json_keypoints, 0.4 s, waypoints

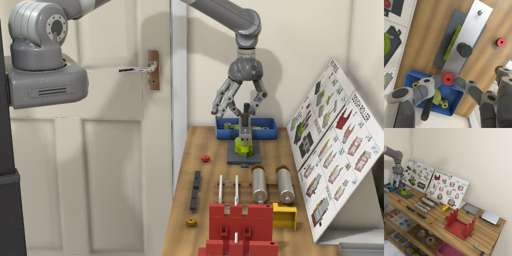R 731 112 933, 0 0 -100, -99 12 0, 26, tips 0 -26 175, 30 101 174, 0 23 178, -30 95 176. Base. Camera -260 -1647 1551, 39 86 -32, 91 -41 0
{"arm": {"points": [731.1, 111.5, 1052.7, 753.8, 108.8, 932.7, 708.2, 114.2, 932.8], "thumb": [0.0, -26.0, 175.0], "index": [30.3, 101.2, 174.2], "middle": [0.0, 23.2, 177.8], "ring": [-30.3, 94.9, 176.0]}, "base": [0.0, 0.0, 0.000]}

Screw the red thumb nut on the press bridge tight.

{"arm": {"points": [730.1, 111.3, 1049.0, 751.9, 124.7, 929.0, 708.3, 97.2, 929.1], "thumb": [0.0, -28.1, 175.0], "index": [30.3, 118.5, 162.1], "middle": [0.0, 26.6, 177.6], "ring": [-30.3, 116.9, 163.5]}, "base": [0.2, 0.0, 0.000]}
